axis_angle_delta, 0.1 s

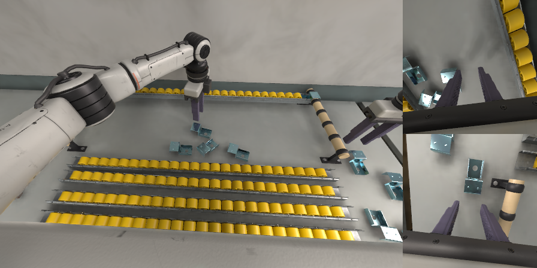R 482 -535 53, -1 0 -100, 2 100 0, 51. L 581 38 54, -1 0 -100, 97 -26 -1, 40. Base. Head 3 54. Camera 146 4 524, 58 3 -82, 5 -100 0

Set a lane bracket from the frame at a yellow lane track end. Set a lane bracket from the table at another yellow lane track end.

right position: -0.2 0.0 0.2; rotation: -0.02 -1.00 -0.07 0.3
left position: -0.2 0.0 0.2; rotation: -0.06 -0.99 -0.10 0.3
base: -3.7 0.0 0.0
head: 0.1 -0.1
